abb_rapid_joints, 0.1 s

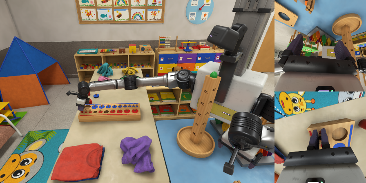R joints 58 64 -42 47 61 -79 21, 530 -752 93, 20 -20 -96, -70 -71 0, 11. L joints 100 40 -82 114 126 -108 -109, 381 162 287, -40 7 -91, -18 -98 0, 94. Torso joints 207. Base. Camera 885 141 754, -63 -59 -51, -69 73 0
T_ROB_R: MoveAbsJ [58.5,63.7,-42.0,46.6,61.1,-79.2,21.2], vmax, fine, tool0;
T_ROB_R: g_MoveTo 10.5;
T_ROB_L: MoveAbsJ [100.3,40.1,-82.3,114.0,126.0,-108.5,-109.0], vmax, fine, tool0;
T_ROB_L: g_MoveTo 94.0;
Set_torso [206.9];
Set_base [0.0,0.0,0.0];

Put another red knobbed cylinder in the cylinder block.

T_ROB_R: MoveAbsJ [57.3,63.3,-41.8,46.1,61.3,-77.9,21.2], vmax, fine, tool0;
T_ROB_R: g_MoveTo 0.0;
Set_base [0.1,0.0,0.0];
